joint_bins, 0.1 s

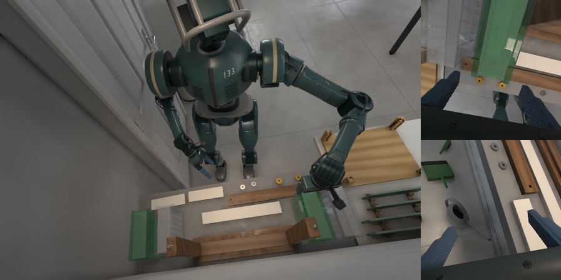R joints -27 18 -18 121 -144 50 -91, 292 -73 46, 42 60 -68, 83 5 56, 110. L joints 57 60 -52 100 -105 103 43, 451 350 249, -2 4 -100, 16 -99 -4, 93. Torso joints 489. Base. Camera 679 111 1076, -47 -16 -87, -5 99 -16

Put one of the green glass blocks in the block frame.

128 128 128 128 128 128 128 255 129 120 126 112 122 122 121 215 128 128 128 128
